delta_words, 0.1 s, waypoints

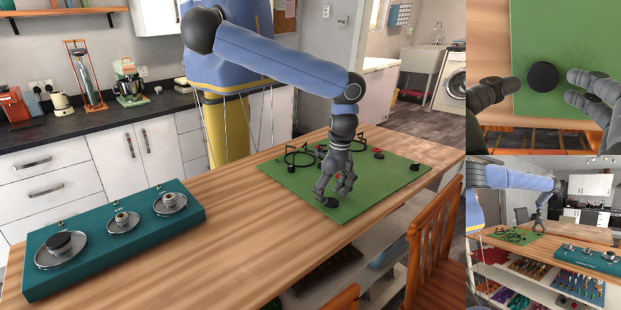R 296 545 693, -1 100 0, 84 1 54, 57, tips 0 -40 165, 15 39 167, -15 40 167. Base. Camera 584, -3 47 88, 100 7 0

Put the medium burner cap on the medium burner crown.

R left 1 tipaway 0 open 1t500500500i500501500m500501501 B500501500
